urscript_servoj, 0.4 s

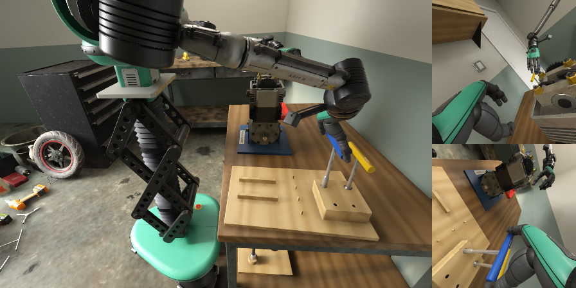R joints 75 56 -93 72 129 -46 -108, 571 -275 960, 44 2 -90, -5 100 0, 96, tips 21 -10 121, 22 117 119, 4 119 125, -15 130 111, -34 116 93. L joints 52 57 -63 87 143 -35 -82, 550 153 1044, 30 -51 -81, -37 72 -59, 42, tips 15 -18 124, 21 -75 125, 4 -76 125, -9 -41 57, -21 -41 52. Torso joints 375. Base. Camera 316 -740 1242, -10 85 -51, 100 8 -6
servoj([1.3151, 0.9752, -1.6260, 1.2621, 2.2577, -0.8075, -1.8907]) # right
rq_move(0) # right
set_thumb([0.021, -0.010, 0.121]) # right
set_index([0.022, 0.117, 0.119]) # right
set_middle([0.004, 0.119, 0.125]) # right
set_ring([-0.015, 0.130, 0.111]) # right
set_little([-0.034, 0.116, 0.093]) # right
servoj([0.9094, 1.0012, -1.1036, 1.5200, 2.4905, -0.6140, -1.4282]) # left
rq_move(143) # left
set_thumb([0.015, -0.018, 0.124]) # left
set_index([0.021, -0.075, 0.125]) # left
set_middle([0.004, -0.076, 0.125]) # left
set_ring([-0.009, -0.041, 0.057]) # left
set_little([-0.021, -0.041, 0.052]) # left
set_torso([0.375])
set_base([0.000, 0.000, 0.0000])

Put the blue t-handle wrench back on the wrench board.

servoj([1.2462, 0.9410, -1.6029, 1.2074, 2.2738, -0.7856, -1.9501]) # right
set_thumb([0.020, 0.003, 0.123]) # right
set_middle([0.005, 0.103, 0.129]) # right
set_little([-0.034, 0.115, 0.094]) # right
set_little([-0.021, -0.040, 0.052]) # left
